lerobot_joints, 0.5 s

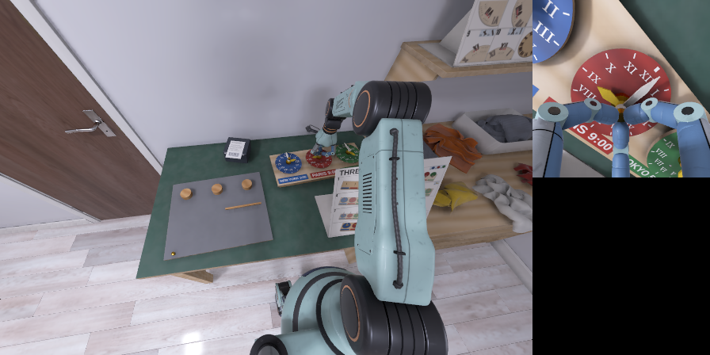R joints 13 51 74 2 50 55, 592 -140 75, 0 0 -100, 34 -94 0, 8, tips 0 -12 131, 10 6 131, -11 6 131. Torso joints 313. Base. Head -7 56. Camera 39 201 733, 56 -7 -83, -13 -99 0
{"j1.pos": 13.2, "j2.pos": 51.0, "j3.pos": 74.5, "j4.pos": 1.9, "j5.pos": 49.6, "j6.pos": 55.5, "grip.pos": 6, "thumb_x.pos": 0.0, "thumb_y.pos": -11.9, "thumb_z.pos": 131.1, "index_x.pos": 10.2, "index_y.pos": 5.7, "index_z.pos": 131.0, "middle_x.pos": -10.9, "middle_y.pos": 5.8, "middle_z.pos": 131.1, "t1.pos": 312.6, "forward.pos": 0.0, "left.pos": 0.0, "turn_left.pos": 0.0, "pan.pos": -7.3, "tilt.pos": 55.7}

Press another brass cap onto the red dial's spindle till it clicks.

{"j1.pos": 13.2, "j2.pos": 50.8, "j3.pos": 74.7, "j4.pos": 1.8, "j5.pos": 49.7, "j6.pos": 55.5, "grip.pos": 8, "thumb_x.pos": 0.0, "thumb_y.pos": -14.2, "thumb_z.pos": 132.1, "index_x.pos": 12.2, "index_y.pos": 6.6, "index_z.pos": 131.9, "middle_x.pos": -12.6, "middle_y.pos": 7.2, "middle_z.pos": 132.2, "t1.pos": 312.8, "forward.pos": 0.1, "left.pos": 0.0, "turn_left.pos": 0.0, "pan.pos": -7.4, "tilt.pos": 55.7}
